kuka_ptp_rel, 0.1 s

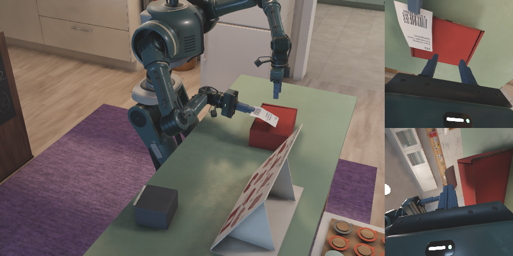R joints 39 34 -95 123 -48 -93 4, 421 -89 924, 99 -1 -10, -10 1 -99, 0. L joints 113 6 -123 81 117 -65 68, 497 6 976, 5 0 -100, -9 100 0, 51. Torso joints 412. Base. Camera 842 -1604 1812, -35 77 -53, 91 42 0

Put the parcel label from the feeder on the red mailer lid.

R: PTP_REL {A1 0.68, A2 -3.89, A3 1.35, A4 -2.70, A5 2.09, A6 -0.01, A7 -1.45}
R: GRIP(0.0)
L: PTP_REL {A1 0.15, A2 0.00, A3 0.12, A4 -0.08, A5 0.14, A6 -0.23, A7 -0.08}
SET_torso({t1 -1.9})
